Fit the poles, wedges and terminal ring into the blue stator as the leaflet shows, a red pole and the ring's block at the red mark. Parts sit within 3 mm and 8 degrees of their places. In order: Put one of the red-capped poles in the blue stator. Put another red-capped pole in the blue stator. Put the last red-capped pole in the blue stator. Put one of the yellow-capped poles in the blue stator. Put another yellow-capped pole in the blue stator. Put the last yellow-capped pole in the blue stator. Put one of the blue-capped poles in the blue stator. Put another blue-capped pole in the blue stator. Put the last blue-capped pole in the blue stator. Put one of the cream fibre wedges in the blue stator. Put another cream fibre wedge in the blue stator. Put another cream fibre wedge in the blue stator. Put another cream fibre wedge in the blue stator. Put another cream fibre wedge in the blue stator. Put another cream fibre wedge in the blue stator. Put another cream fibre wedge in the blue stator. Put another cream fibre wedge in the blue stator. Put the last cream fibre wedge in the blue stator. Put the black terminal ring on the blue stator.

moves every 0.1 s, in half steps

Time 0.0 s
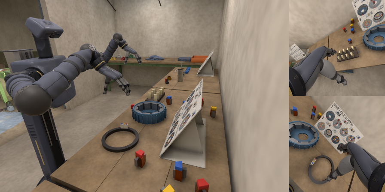C521 R463560427500600500600500491096t515488623i521606624m504606625r487607622l472604602e413540357 L474547557500600500400500509096t515512623i521394624m504394625r487393622l472396602e404546605

hold
Rm500498500
Ri498500500m500481499r500489501l500498501
Ri496500500m500456485r500458494l502476507
Ri495500500m502445462r502437467l506446496
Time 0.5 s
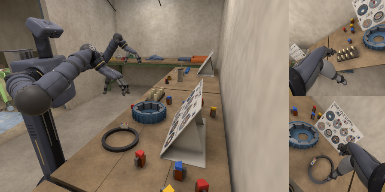C521 R463560427500600500600500491085t515488623i518605624m504571617r487576620l473588608e413540357 L474547557500600500400500509096t515512623i521394624m504394625r487393622l472396602e404546605

Rm502460457r503450448l507440468
Ri498500500m502483470l505463455
Rl501490465
Rm500499494l500500486
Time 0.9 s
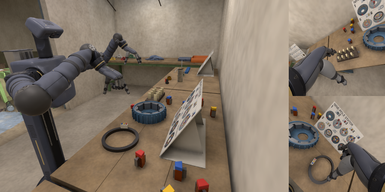C521 R462560427500600500600500491071t515488623i515605624m506543579r490539571l478538564e413540357 L474547557500600500400500509096t515512623i521394624m504394625r487393622l472396602e404546605

Rm500500495r500501495l500501494
hold
R499500503503500501500
R498502505505502502500
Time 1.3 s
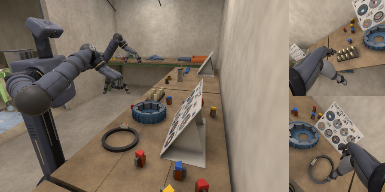C521 R462560427500600501600501490072t515488623i515606624m506543574r490540566l479539560e413541357 L474547557500600500400500509096t515512623i521394624m504394625r487393622l472396602e404546605

R499502509510504503500
R498502513514506504500e497496499
R495502516516508505500e494490494
R494502519519510506500e497494499
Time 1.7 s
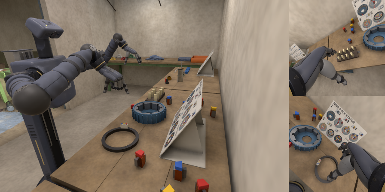C521 R462561431497599512599505486072t515488623i515606624m506543574r490540566l479539560e412540357 L474547557500600500400500509096t515512623i521394624m504394625r487393622l472396602e404546605

R491502524524512509500e497496499
R490502527527514512500e494494494
R491500529532518512500e495494498
R488498532535520516500e494498496
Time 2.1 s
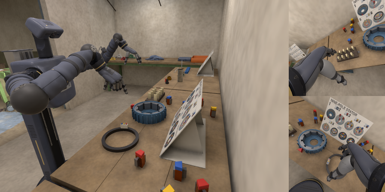C521 R460561437492595531596516478072t515488623i515606624m506543574r490540566l479539560e412539356 L474547557500600500400500509096t515512623i521394624m504394625r487393622l472396602e404546605

R484496535536522519500e494496494
R485494537539524523500e494496496
R484492539541528528500e494494494
R480490541543530534500e491490492
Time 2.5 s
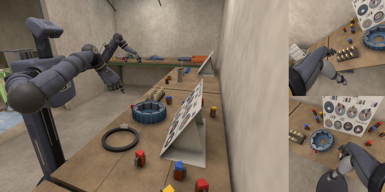C521 R455559447484577562584544468072t515488623i515606624m506543574r490540566l479539560e411538355 L474547557500600500400500509096t515512623i521394624m504394625r487393622l472396602e404546605

R478486541545534538500e490494491
R476482540546536543500e492494494
R476480540549538551500e489492493
R477476539547542558500e492492494
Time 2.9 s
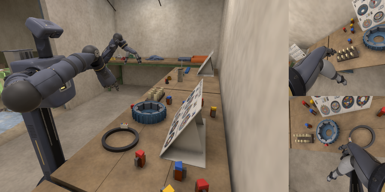C521 R451555456484548586558575469072t515488623i515606624m506543574r490540566l479539560e409536354 L474547557500600500400500509096t515512623i521394624m504394625r487393622l472396602e404546605

R479472537547544564500e492494496
R480468534546546573500e489492491
R485466530546548579500e489492493
R490464527544550586500e489492493
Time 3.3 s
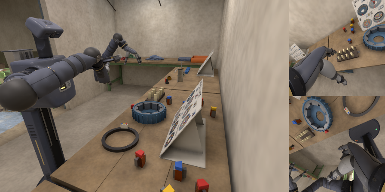C521 R447545465506507600493600494072t515488623i515606624m506543574r490540566l479539560e407534353 L474547557500600500400500509096t515512623i521394624m504394625r487393622l472396602e404546605

R496464520542550593500e490492495
R503464516541550600500e489494493
R510464511540550605500e490492495
R516466505539550609500e487494492
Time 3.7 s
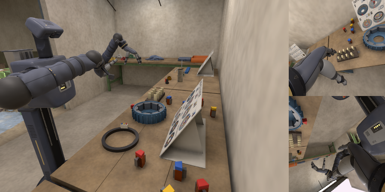C521 R450537468545497589432564536072t515488623i515606624m506543574r490540566l479539560e404532351 L474547557500600500400500509096t515512623i521394624m504394625r487393622l472396602e404546605

R525468498539548615500e487494492
R531472492539546620500e487494492
R536476488539544620500e489498493
R539482485541544621500e487496492
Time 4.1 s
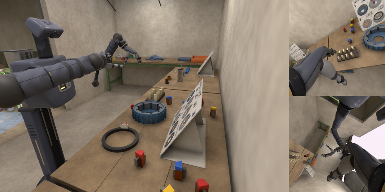C521 R458532466564526572431479569072t515488623i515606624m506543574r490540566l479539560e402530350 L474547557500600500400500509096t515512623i521394624m504394625r487393622l472396602e404546605

R543488479544542624500e487494494
R548492473548540623500e487498492
R553498469550542622500
R556506466553544624500
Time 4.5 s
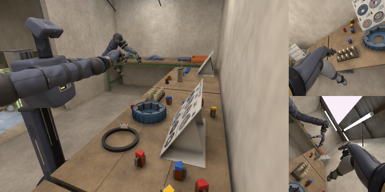C521 R468532460547555569506420559072t515488623i515606624m506543574r490540566l479539560e399529349 L474547557500600500400500509096t515512623i521394624m504394625r487393622l472396602e404546605

R561514462554546621500
R566528458555552619500
R567544456549558612500
R557558457535560598500e508482510
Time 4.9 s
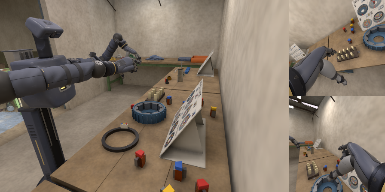C521 R482540451526557578585448510072t515488623i515606624m506543574r490540566l479539560e398527349 L474547557500600500400500509096t515512623i521394624m504394625r487393622l472396602e404546605

R545564464519558580500e513478513
R530566469505552564500e519478519
R518564471495546553500
R507560470488542544500
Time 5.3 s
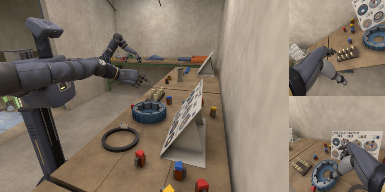C521 R487553444526565572597487477072t515488623i515606624m506543574r490540566l479539560e401522352 L474547557500600500400500509096t515512623i521394624m504394625r487393622l472396602e404546605

R498556469479538539500
R489550468476534534500
R483542470474532530500
R476538468474530528500e521482525
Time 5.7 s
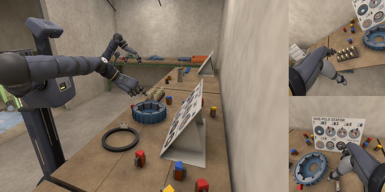C521 R485566435523583551586508449072t515488623i515606624m506543574r490540566l479539560e405517357 L474547557500600500400500509096t515512623i521394624m504394625r487393622l472396602e404546605

R474532467473528526500e519484523
R472526467474526524500e517482524
R472518467474524522500e516482522
R470512468475520519500
